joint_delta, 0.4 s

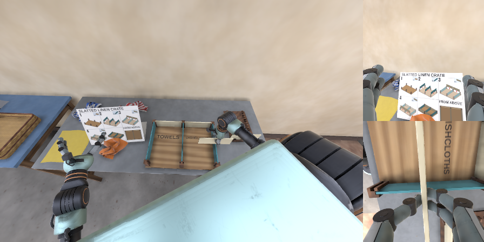R joints -15 36 106 33 -87 36, 349 -393 171, 2 -1 -100, 89 -45 2, 2, tips 0 -8 145, 12 10 146, -12 10 146. L joints -25 15 128 1 -15 92, 509 249 434, 99 -11 -5, -11 -98 -17, 126, tips 0 75 145, 12 -74 147, -12 -74 147. Torso joints 931. Base. Head -25 55. Camera 117 -32 903, 52 -24 -82, -42 -91 0

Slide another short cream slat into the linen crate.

R470372579373442497498t500526484i500476488m500478489 L500501500499500501500 B500500500 E501500
